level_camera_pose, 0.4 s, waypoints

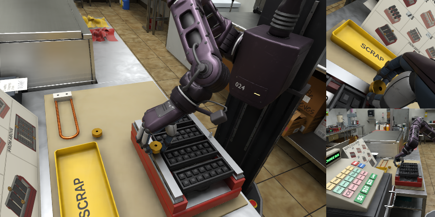R 25 370 348, 1 100 1, -96 1 -27, 18, tips 17 24 103, 20 55 104, 5 56 104, -9 34 53, -18 33 48. Base. Camera 484, 7 60 80, 99 -11 0
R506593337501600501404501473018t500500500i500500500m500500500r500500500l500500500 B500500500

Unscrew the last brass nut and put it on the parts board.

R506592337501600500460501408004t498525490i498488496m501488495r500500497l500500497
